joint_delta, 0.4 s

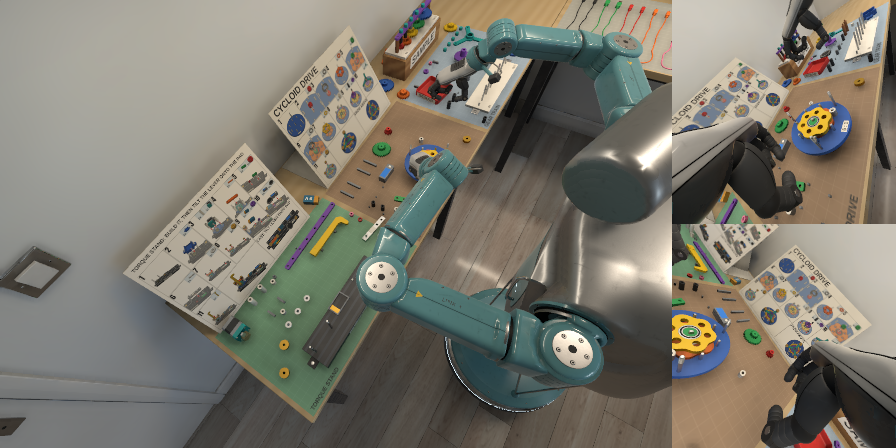R joints 88 74 -65 105 82 -66 13, 549 -359 135, 0 0 -100, 95 32 0, 24, tips 16 17 108, 17 69 107, 6 44 74. L joints 103 14 -87 109 58 -73 66, 482 -73 114, 0 -5 -100, -83 56 -3, 10, tips 17 -29 106, 18 -65 107, 6 -43 74. Torso joints 209. Base. Camera 286 461 916, 36 -33 -87, -82 -55 -13

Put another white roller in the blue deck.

R478391476442427525532496t500503498i500498500m500500500 L513660505626518464527499t500500500i500500500m500500499 B500500500
